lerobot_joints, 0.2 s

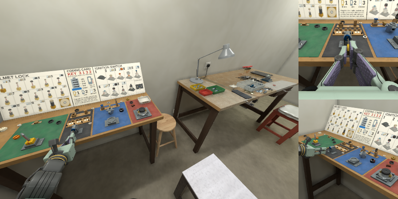R joints -116 73 95 136 143 33 -38, 689 241 43, 95 1 -31, 1 -100 0, 5. Torso joints 618. Base. Camera 238 -32 514, 77 -30 -56, -36 -93 0
{"j1.pos": -116.0, "j2.pos": 72.8, "j3.pos": 95.4, "j4.pos": 135.7, "j5.pos": 142.6, "j6.pos": 33.2, "j7.pos": -38.2, "grip.pos": 4, "t1.pos": 618.4, "forward.pos": 0.0, "left.pos": 0.0, "turn_left.pos": 0.0}

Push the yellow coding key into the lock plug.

{"j1.pos": -115.8, "j2.pos": 72.7, "j3.pos": 95.4, "j4.pos": 135.4, "j5.pos": 142.7, "j6.pos": 33.2, "j7.pos": -38.1, "grip.pos": 0, "t1.pos": 618.4, "forward.pos": 0.1, "left.pos": 0.0, "turn_left.pos": 0.0}
